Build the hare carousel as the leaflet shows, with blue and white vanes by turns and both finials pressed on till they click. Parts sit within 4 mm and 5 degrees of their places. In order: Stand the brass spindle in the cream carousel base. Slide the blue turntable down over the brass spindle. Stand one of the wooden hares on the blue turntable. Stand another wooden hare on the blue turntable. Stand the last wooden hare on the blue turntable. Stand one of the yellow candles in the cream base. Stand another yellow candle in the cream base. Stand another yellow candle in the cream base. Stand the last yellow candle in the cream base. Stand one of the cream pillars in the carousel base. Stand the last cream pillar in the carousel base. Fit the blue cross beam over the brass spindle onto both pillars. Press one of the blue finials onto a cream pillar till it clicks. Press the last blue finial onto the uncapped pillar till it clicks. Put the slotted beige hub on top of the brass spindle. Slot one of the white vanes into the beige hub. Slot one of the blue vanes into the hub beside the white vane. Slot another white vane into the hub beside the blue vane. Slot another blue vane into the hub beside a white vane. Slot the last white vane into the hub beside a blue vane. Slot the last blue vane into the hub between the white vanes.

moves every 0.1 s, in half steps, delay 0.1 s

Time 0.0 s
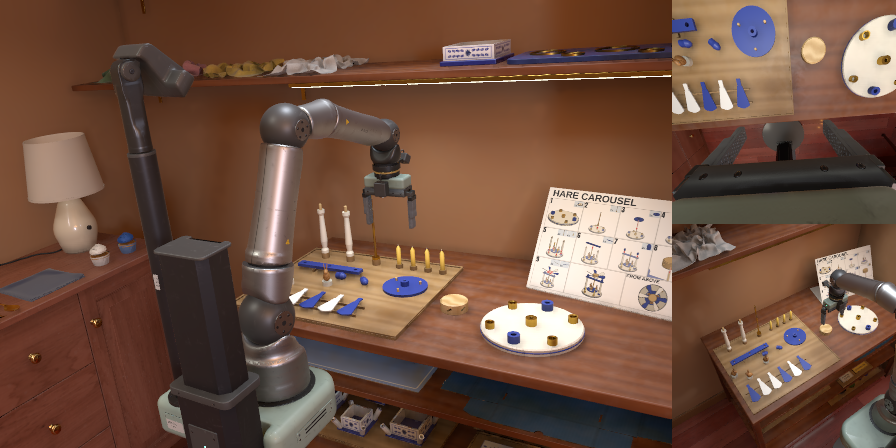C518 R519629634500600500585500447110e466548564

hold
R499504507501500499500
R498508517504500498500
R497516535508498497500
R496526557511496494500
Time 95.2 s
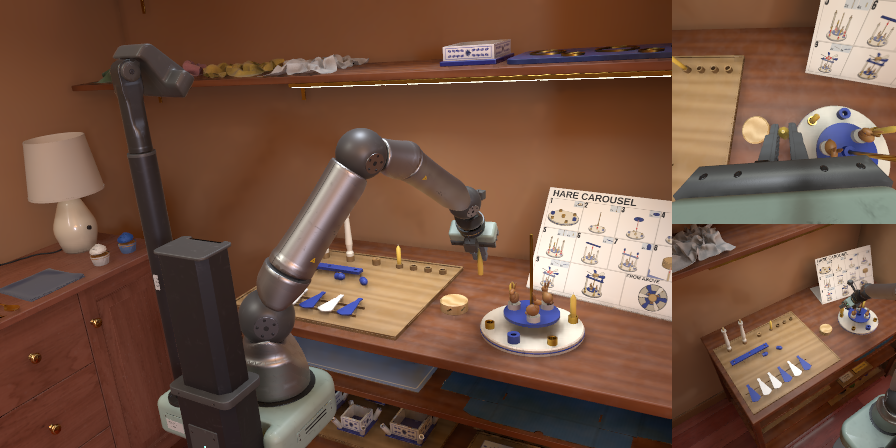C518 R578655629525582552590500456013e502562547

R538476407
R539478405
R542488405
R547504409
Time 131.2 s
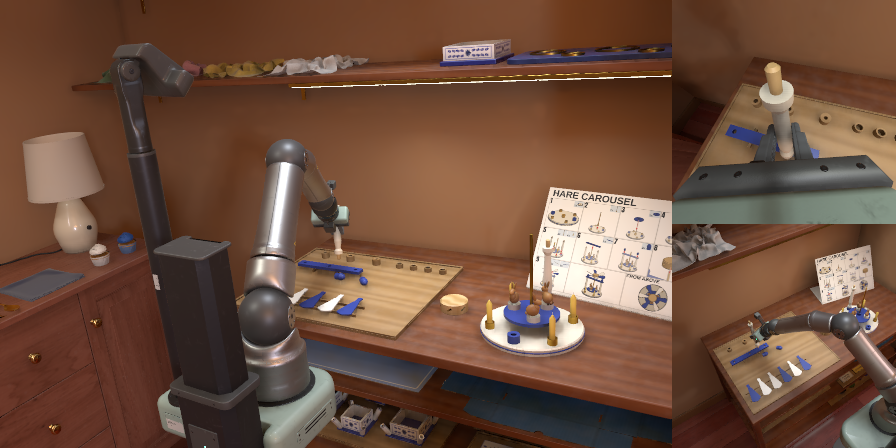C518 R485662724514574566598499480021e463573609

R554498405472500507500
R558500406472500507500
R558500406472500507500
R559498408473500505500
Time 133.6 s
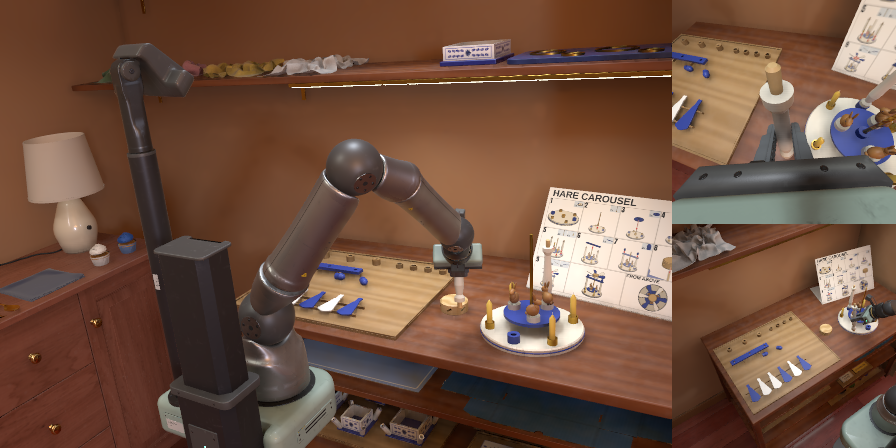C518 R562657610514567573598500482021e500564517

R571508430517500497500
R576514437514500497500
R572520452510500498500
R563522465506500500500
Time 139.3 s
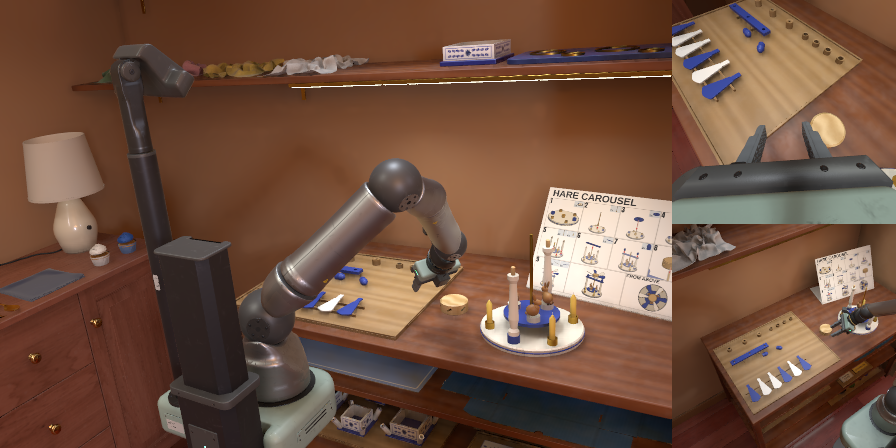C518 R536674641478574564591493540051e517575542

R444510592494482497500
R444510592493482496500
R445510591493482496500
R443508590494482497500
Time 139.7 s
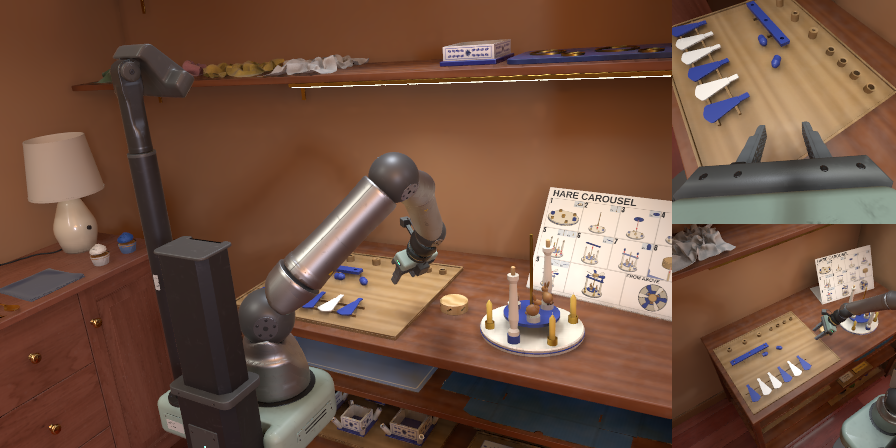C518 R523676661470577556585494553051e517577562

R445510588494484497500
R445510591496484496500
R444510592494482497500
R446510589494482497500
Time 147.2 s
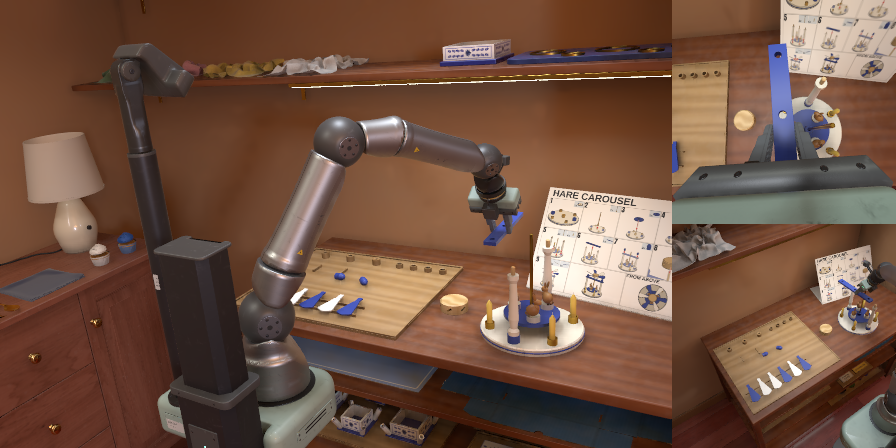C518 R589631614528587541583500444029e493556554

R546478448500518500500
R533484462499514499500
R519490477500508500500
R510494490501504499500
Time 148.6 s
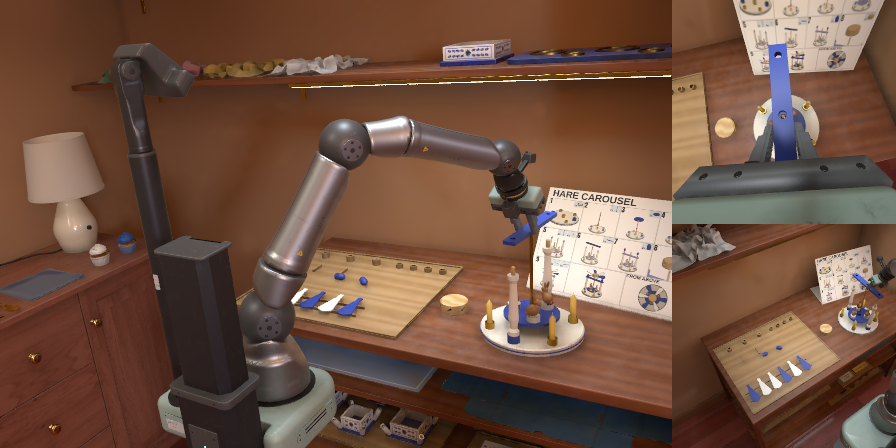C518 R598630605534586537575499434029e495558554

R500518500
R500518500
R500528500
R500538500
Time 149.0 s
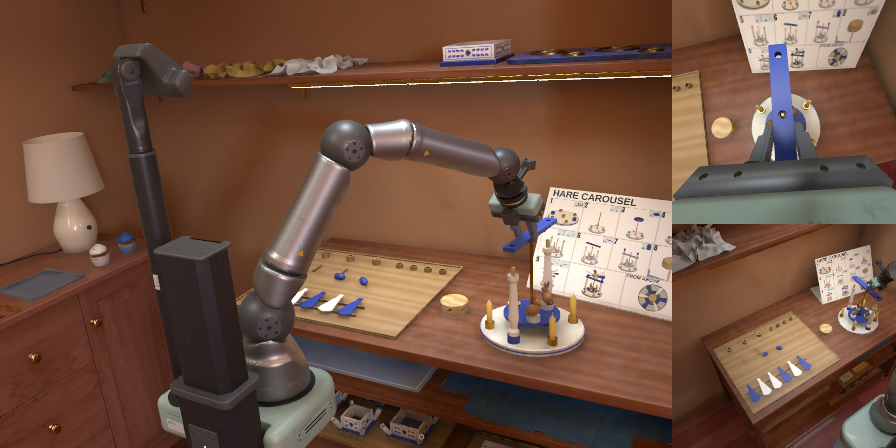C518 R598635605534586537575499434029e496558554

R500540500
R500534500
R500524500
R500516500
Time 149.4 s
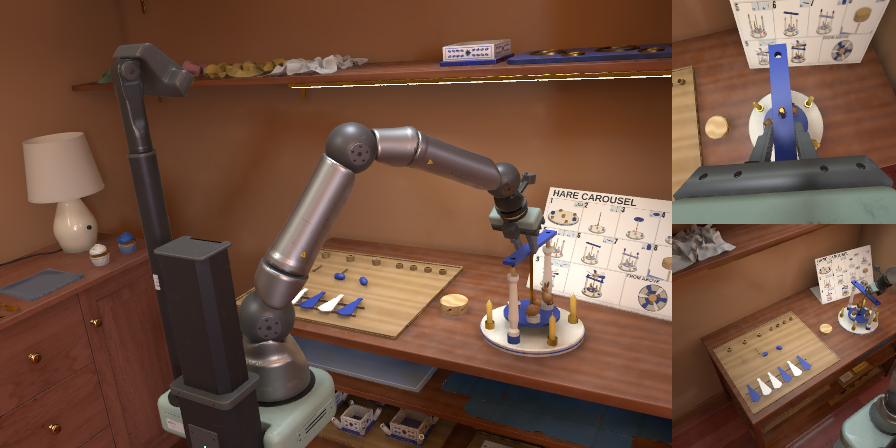C518 R598643605534586537575499434029e498560554

R500514500
R500516500
R500516500
R500514500
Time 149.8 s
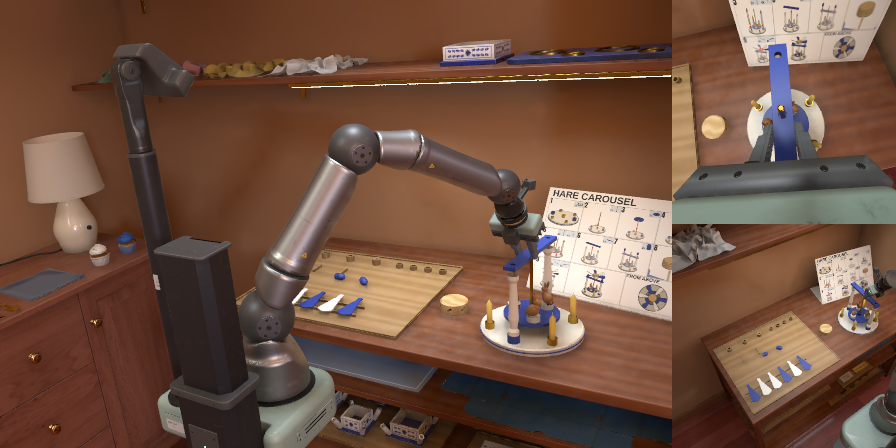C518 R598646605534586537575499434029e500560554

R500514500
R500514500
R500510500
hold
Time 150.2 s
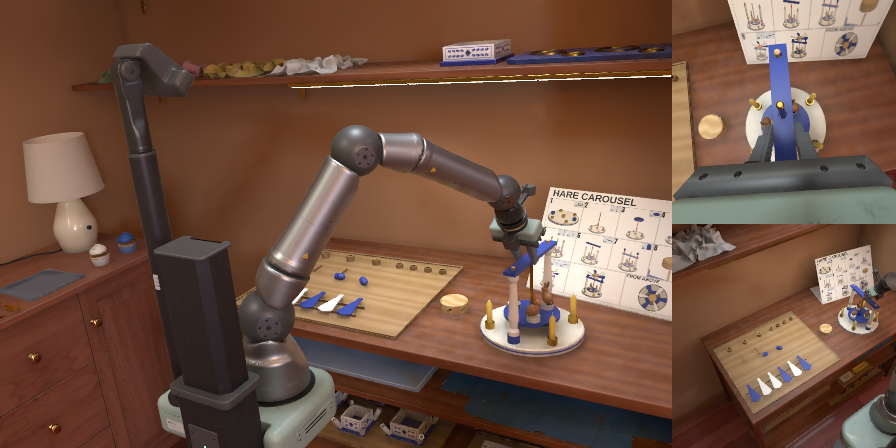C518 R598649605534586537575499434029e501561554

R500502500
hold
hold
hold
R500500500500500500515
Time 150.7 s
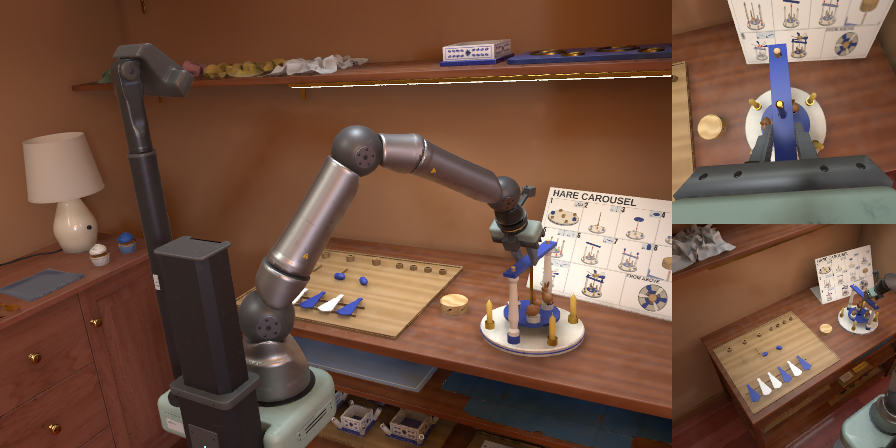C518 R598649605534586538575499434029e501561554

hold
hold
hold
R499494499
R497484497
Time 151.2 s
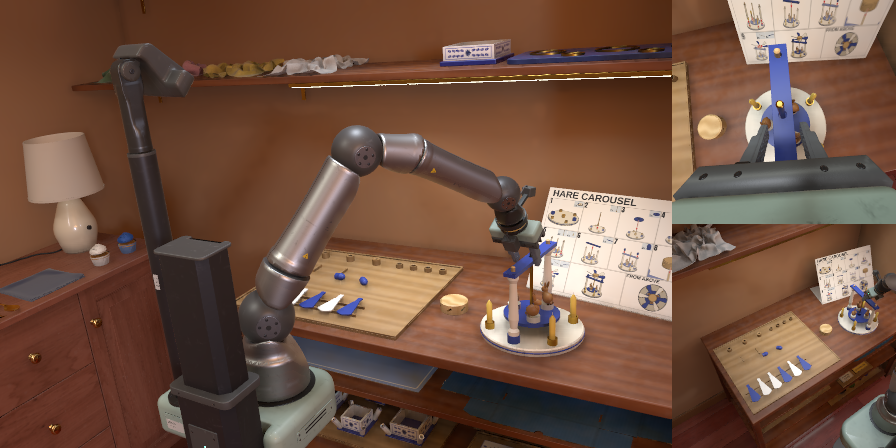C518 R598649605534586538575499434044e500561554

R494468495
R491452492499500501500
R482452499499504504503
R471470514500508508500
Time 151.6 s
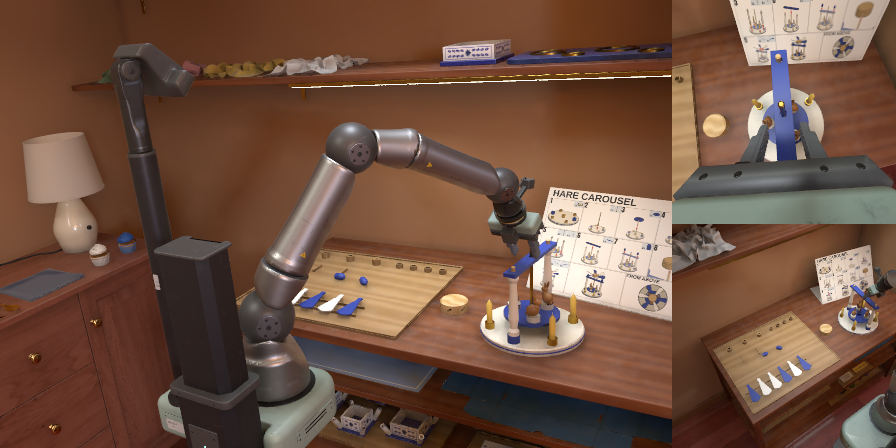C518 R596641603533587537575499434044e496558553

R456494533499514513500
R445516550498520517500
R434530564498522520500
R430536569498524523500
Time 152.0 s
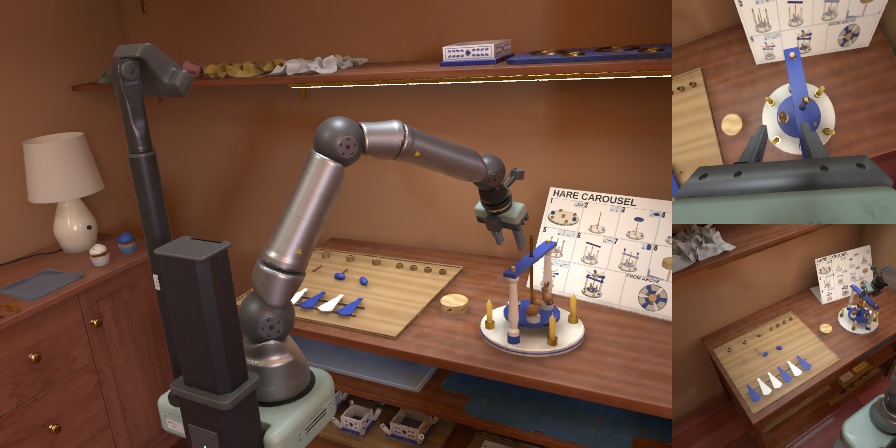C518 R585641612528590533566506425047e491556560

R427534569498526526500
R426536570498528526500
R426536570498526523500
R424534572498526523500
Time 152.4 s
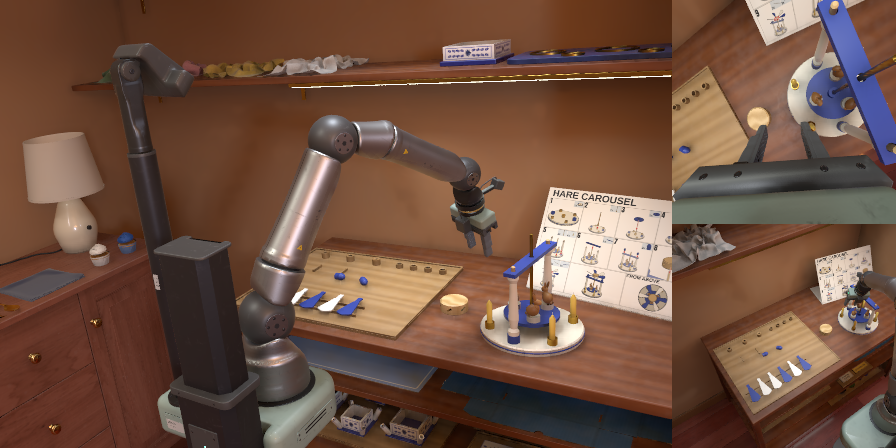C518 R569649627517595527548516414047e488557569

R424534572498526526500
R427534572498526526500
R427534572499526524500
R424532572498526523500
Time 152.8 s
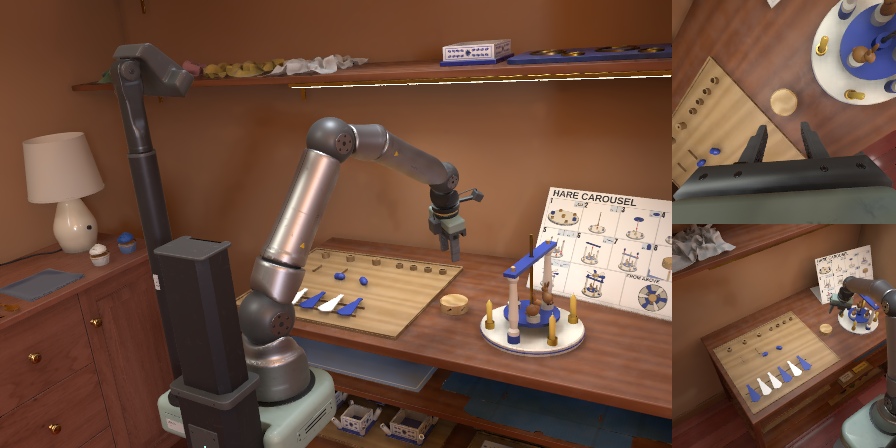C518 R553657643504597523526521406047e488561579

R424534572498526523500
R426534573499526524500
R426532573498526526500
R426532573499526524500
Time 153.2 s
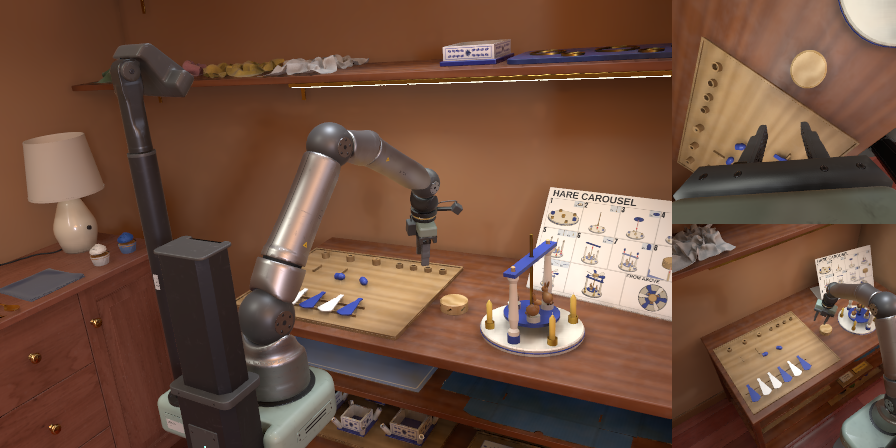C518 R536664659491597522502522402047e487566589

R424534572498526523500
R426532573498526523500
R427532575499526524500
R426532573499528524500
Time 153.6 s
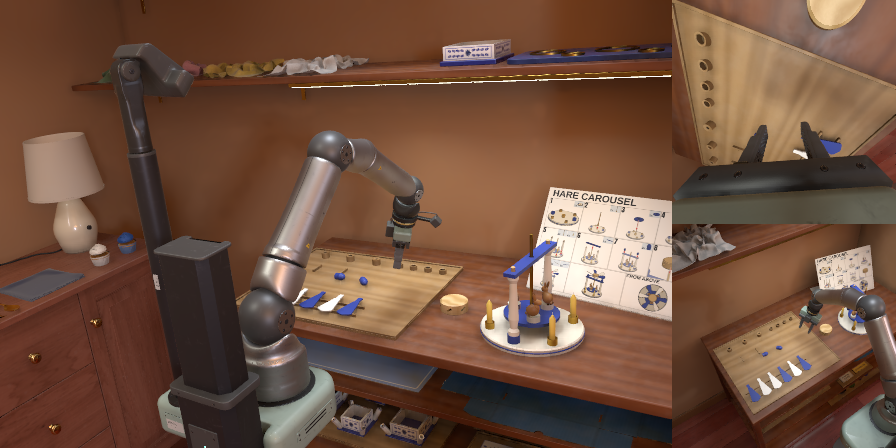C518 R520671675479595523479518404047e486573599

R426532573499528524500
R425532575499526524500
R427530575499526524500
R427530575499526524500
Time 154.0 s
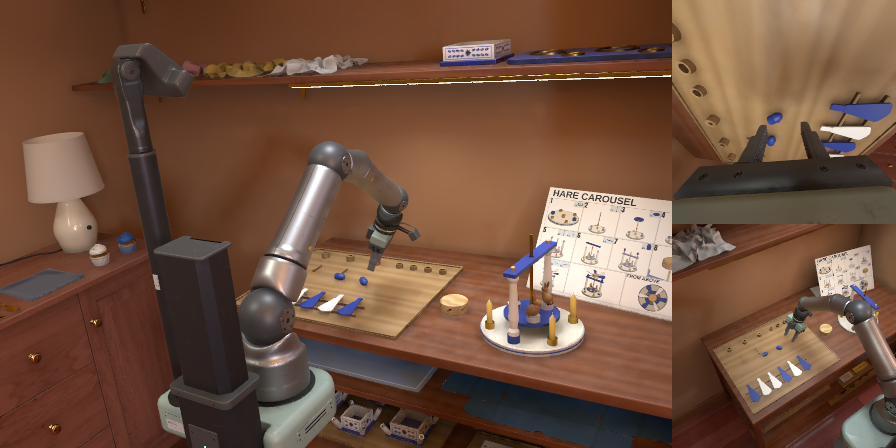C518 R503678692467590527457511410047e485581608

R434528567499524521500
R444524557499520518500
R456518544500516514500
R473512529500510508500
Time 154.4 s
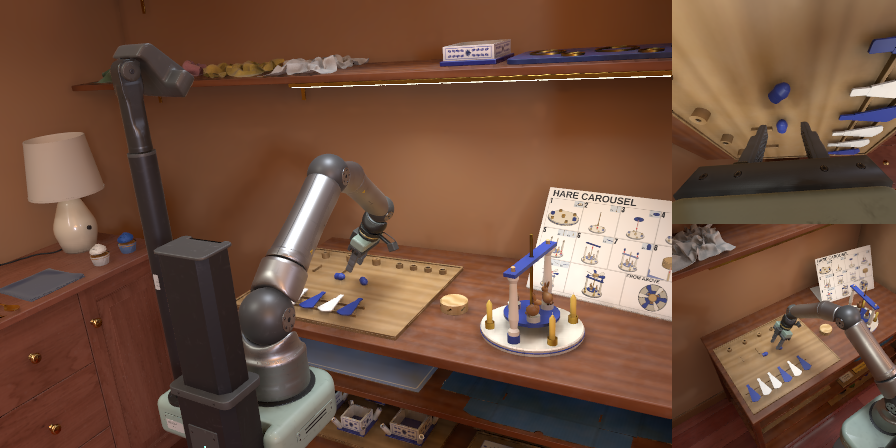C518 R490684705458585533441502419047e483589615

R485506516500506506500
R492504509
hold
hold
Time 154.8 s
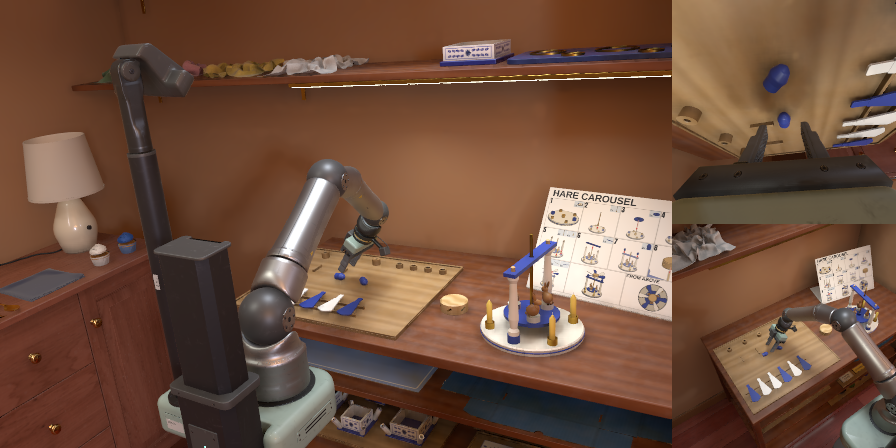C518 R487685709457583534438500422047e483590617

hold
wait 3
R494508503500502500500
R490518507500504500500
R483530512501504501500
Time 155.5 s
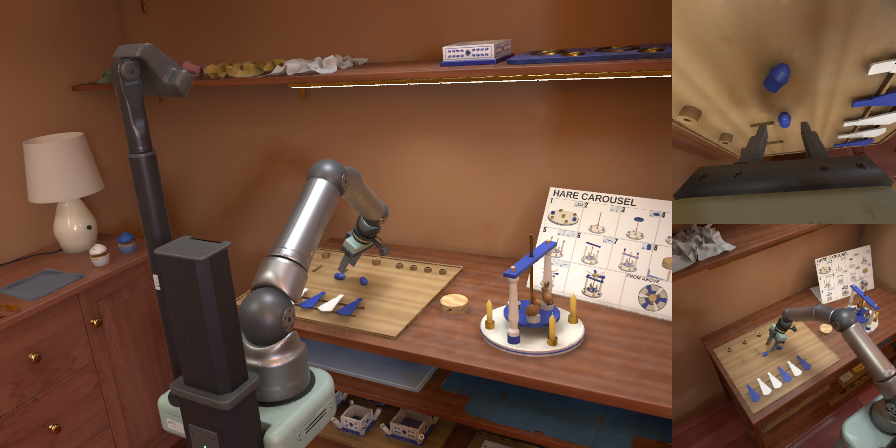C518 R486687709457583535437500422047e482591617

R481536515501504501500
R482534513
R486528512
R492516509
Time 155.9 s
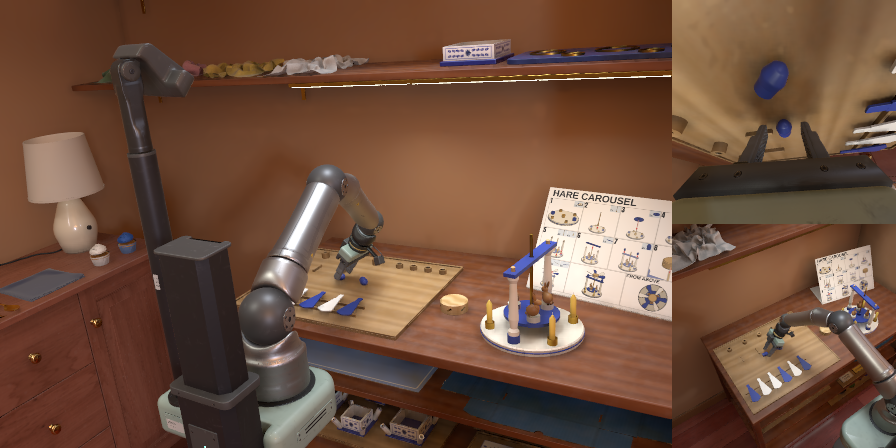C518 R482694712457583536436500424047e482596620

R494510503
hold
R500500500
R500500500500500500460
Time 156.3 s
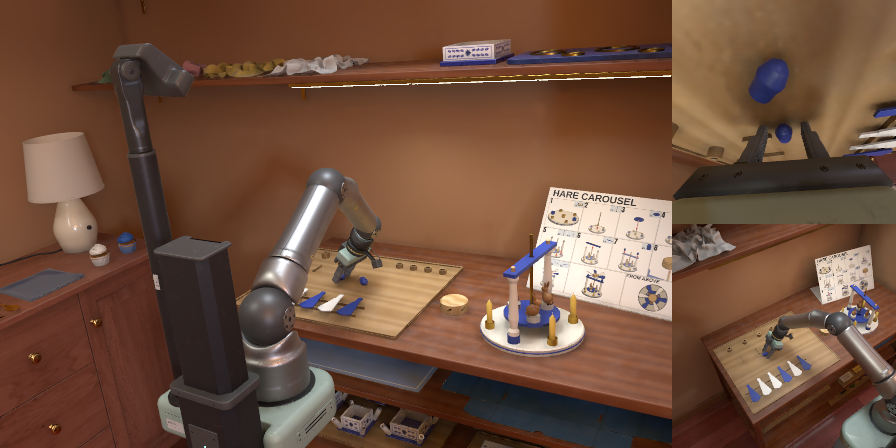C518 R481696713457583536436500424047e482596621

R500500500500500500460
R500500500500500500470
hold
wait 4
R500490500
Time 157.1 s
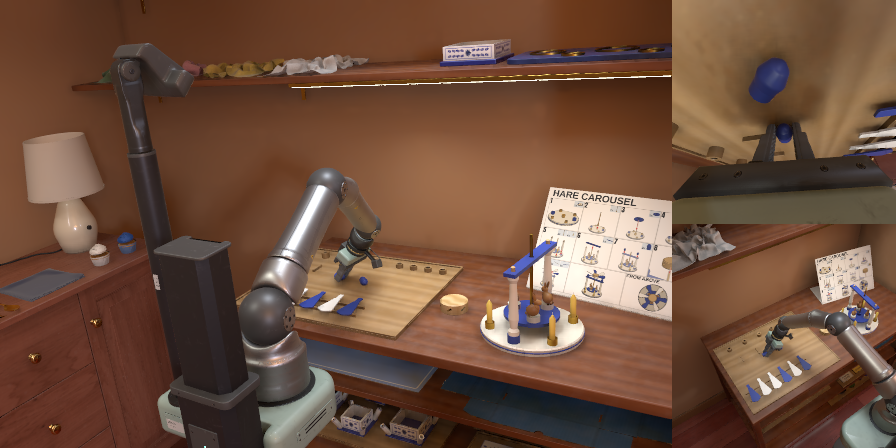C518 R481696713457583536436500424023e482596621

R503480500
R514476491498498496500
R528478482497498492500
R549476469494494486500
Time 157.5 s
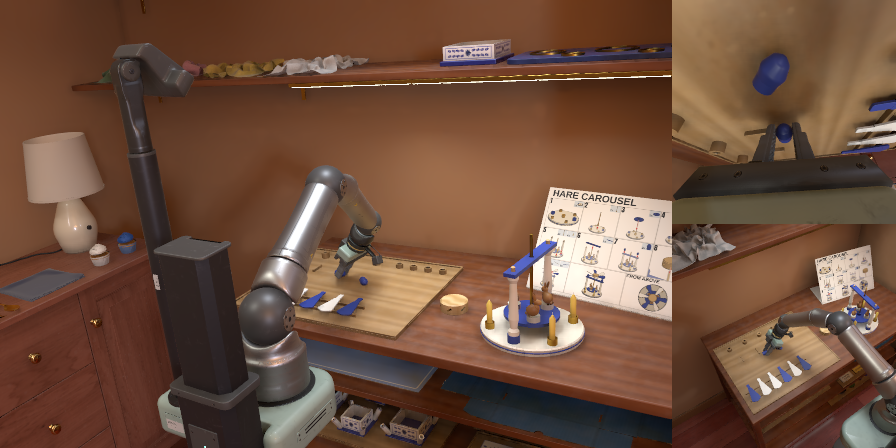C518 R483692712459584535436501423023e481593619

R568474457492492479500
R579472448491490475500
R585468445489490473500
R587468445489490473500
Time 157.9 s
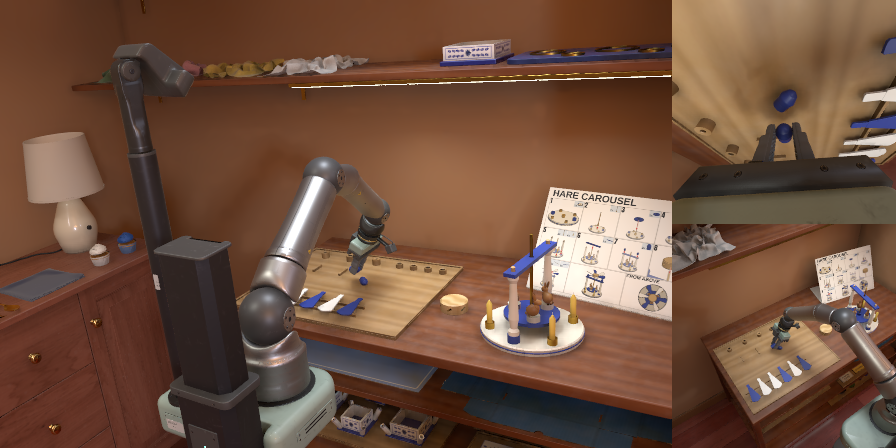C518 R498686702471591528442506419023e480586615

R589468443489490473500
R587468442489490473500
R589466443489490473500
R589466443489490473500
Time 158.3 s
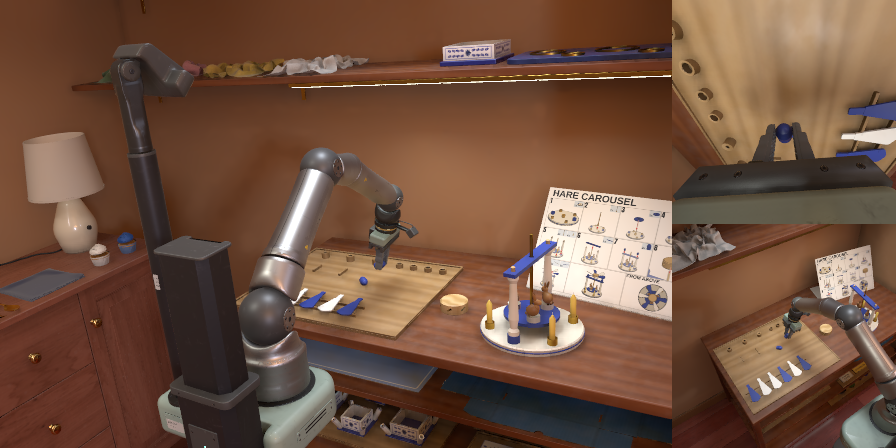C518 R518678689488597519450511414023e480580610

R587466445489490473500
R587466445489490473500
R589466446489490471500
R589466443491490472500
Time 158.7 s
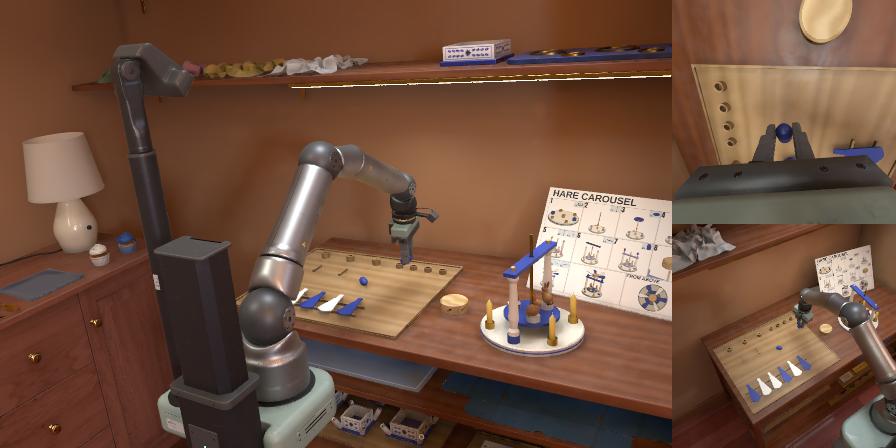C518 R538671677507599511459513410023e480576607

R587464445489490473500
R589464443489490473500
R589464446489490473500
R589462446491490472500
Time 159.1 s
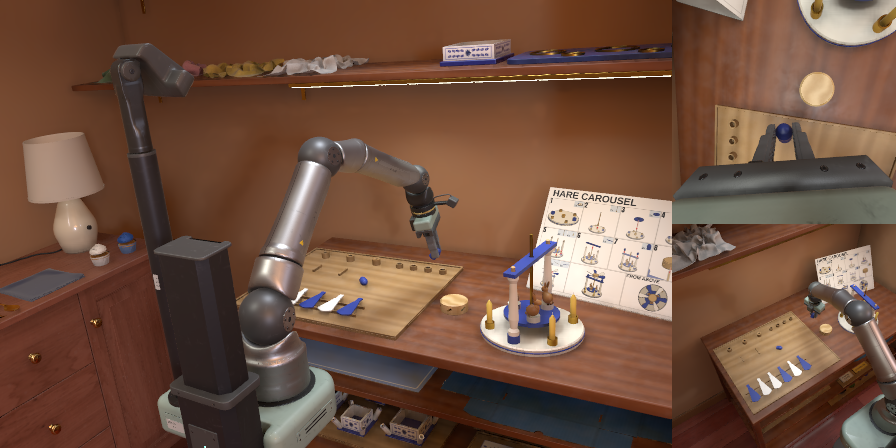C518 R557663665526596505469514406023e480573603

R589462446491490472500
R587462445489490473500
R587464445489490473500
R589462446491490472500
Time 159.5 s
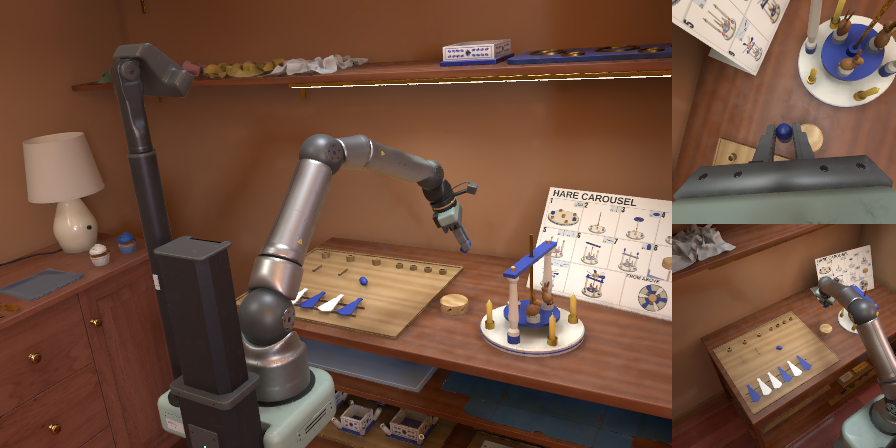C518 R577655653545589501479511403023e482572601

R589462446491490472500
R587462445489490473500
R586462446489490473500
R586460446492490473500
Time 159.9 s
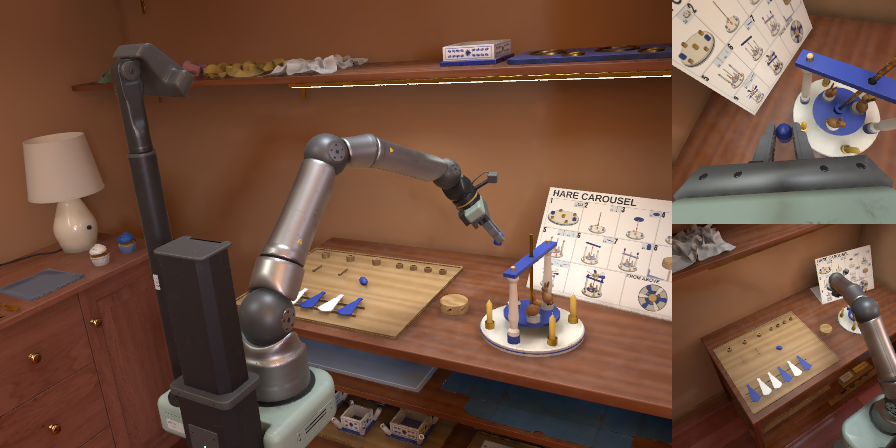C518 R596646641562578499489507401023e485572599

R583462449492490473500
R571468457492492476500
R557474466492494482500
R539480476495496487500
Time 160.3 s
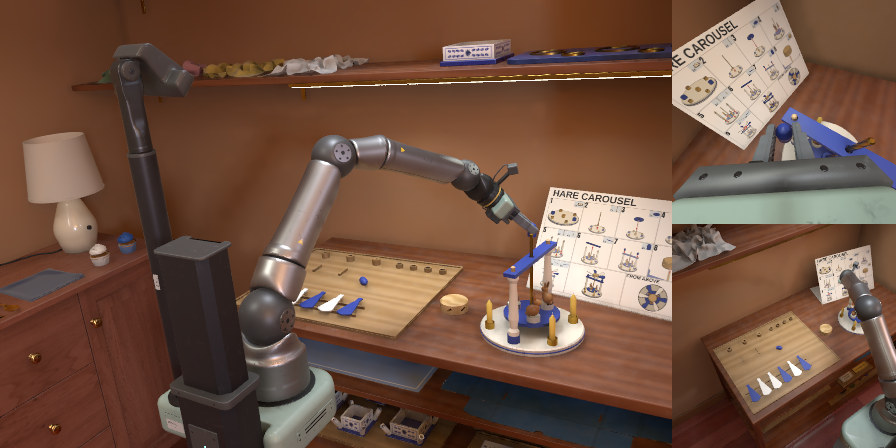C518 R613639630575566499497502400023e489573597

R526486484497498492500
R512494493498498496500
R506498497
hold
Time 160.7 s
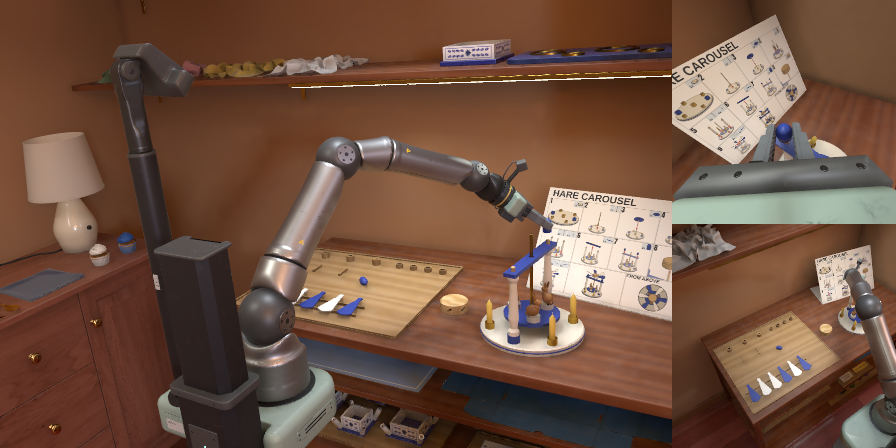C518 R618636627579562499499500400023e491574597

hold
hold
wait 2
R501512501
R501522501500500503500
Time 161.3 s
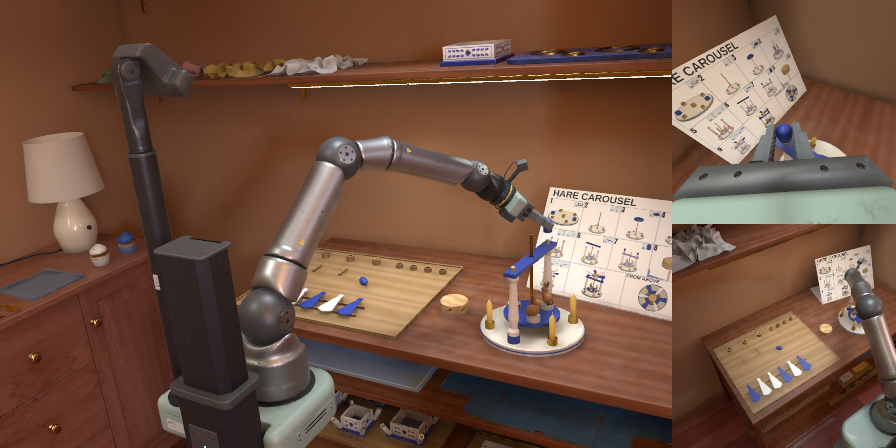C518 R618636627578562499499500400023e491574597

R501526501500500506500
R500522500
R501518499
R500516500
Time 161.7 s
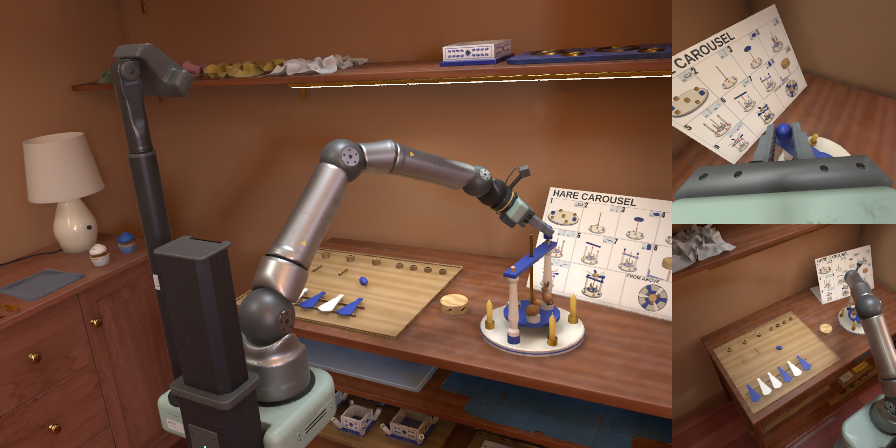C518 R618642627577564499499500400023e493576598

R500514500
R500514500
R500514500
R500516500499500501500
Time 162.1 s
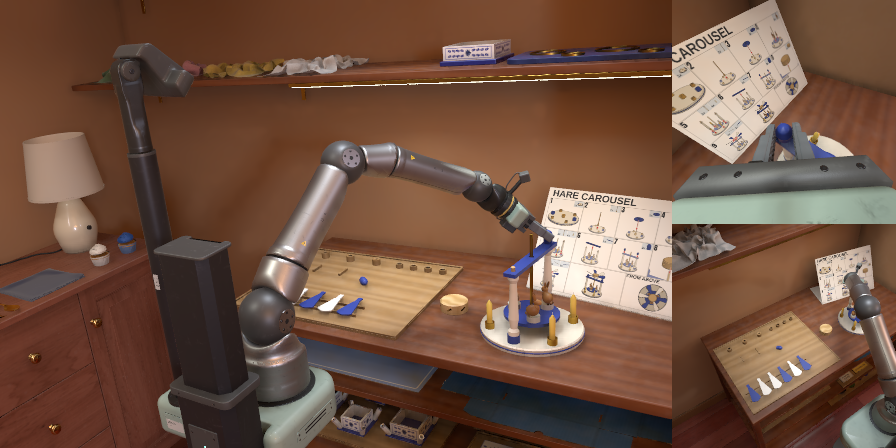C518 R618644627577564499499501400023e493577599

R500522500
R500526500
hold
hold
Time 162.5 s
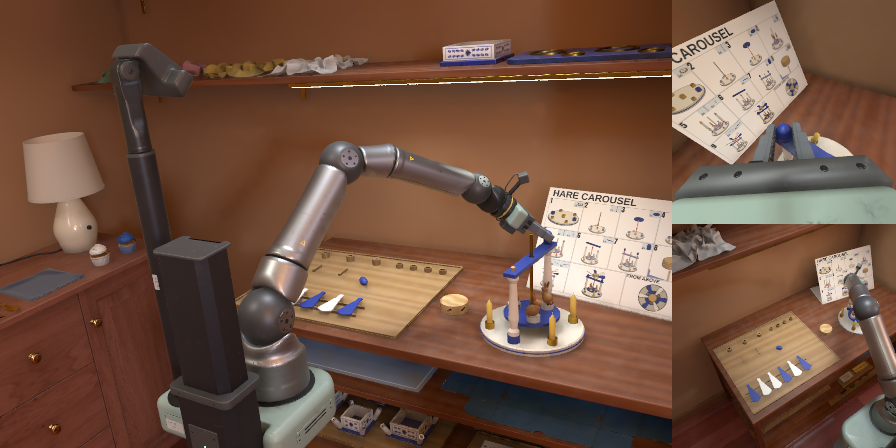C518 R618644627578562499499501400023e492577599

R500518500
R500512500
R500506500
R500500500
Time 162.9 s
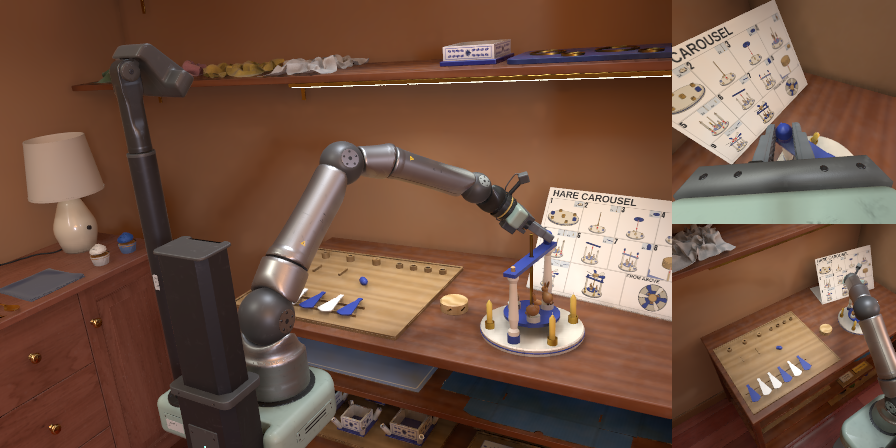C518 R618644627577563499499500400023e493577599

R500498500
hold
hold
hold
R500498500
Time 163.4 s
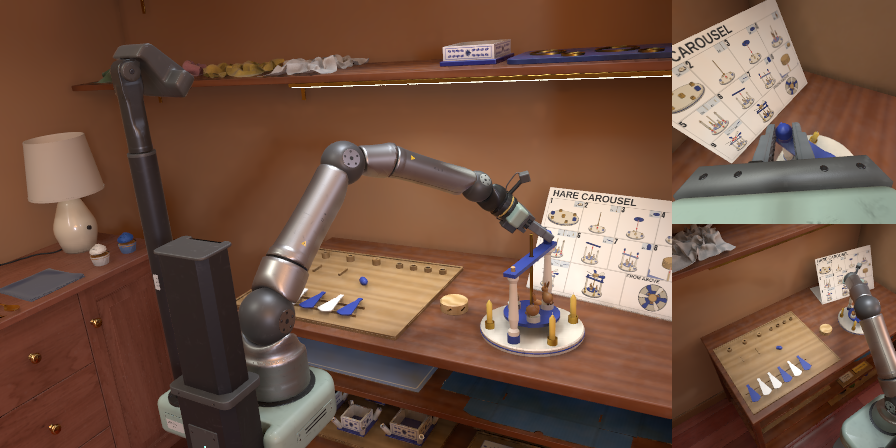C518 R618644627577564499499500400023e493577598

hold
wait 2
R500502500
R500504500500500500515
hold
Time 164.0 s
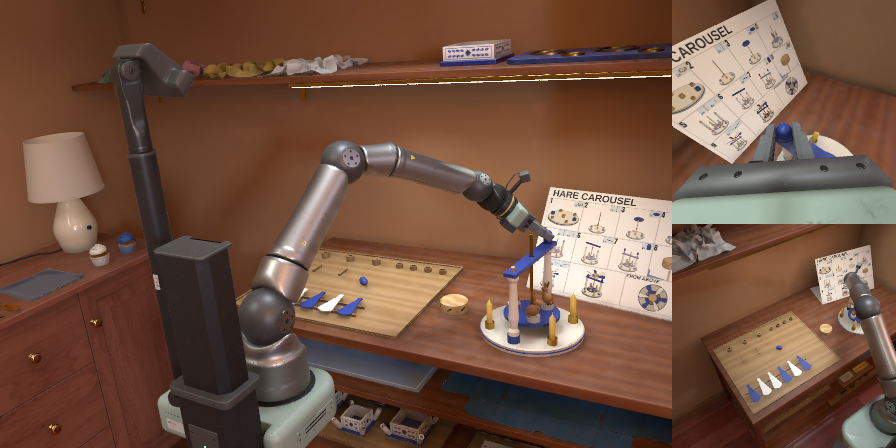C518 R618644627577564499499500400023e493577598

hold
hold
hold
R492494500
R480484501
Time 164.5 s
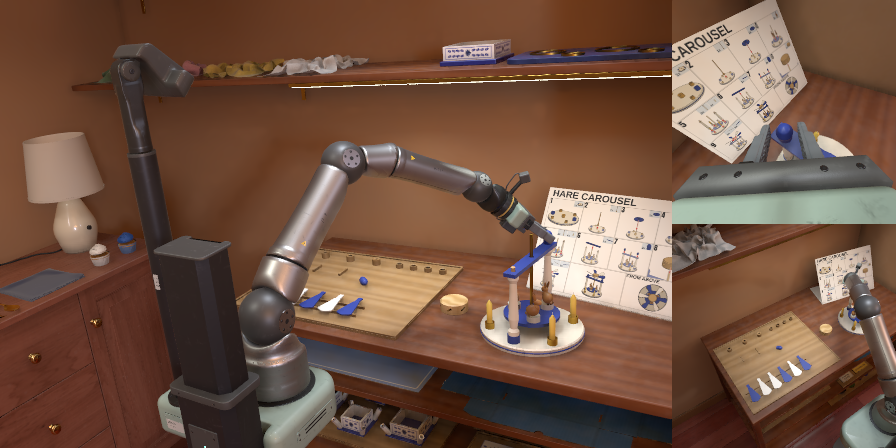C518 R618644627577564499499500400038e492576598

R463472501501500501500
R448468506503502503508
R435484516507508510500
R429508529512516517500e469480495
